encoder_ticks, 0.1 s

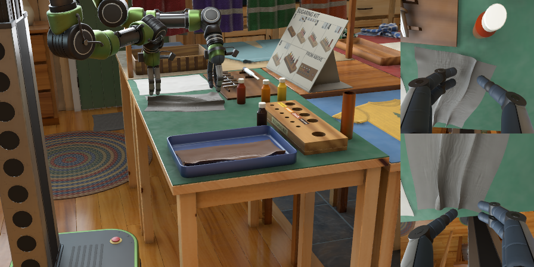R joints -47 1 92 32 -67 125, 337 137 870, 0 0 -100, 11 -99 0, 36, tips 0 -26 145, 12 27 146, -12 27 146. L joints -3 15 74 39 -83 97, 563 128 869, -1 0 -100, 11 -99 -1, 37, tips 0 26 145, 12 -27 146, -12 -28 146. Torso joints 748. Base. Camera 304 -1665 1389, 10 93 -36, 99 -12 -3
1508,2061,3090,2410,1283,3474,36,0,-26,145,12,27,146,-12,27,146,2015,2219,2890,2496,1099,3149,37,0,26,145,12,-27,146,-12,-28,146,748,0,0,2048

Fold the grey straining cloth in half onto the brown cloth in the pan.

1516,2046,3089,2417,1291,3459,32,0,-24,145,12,23,146,-12,23,146,1980,2211,2883,2495,1132,3166,32,0,24,145,12,-23,147,-12,-24,147,748,0,0,2048
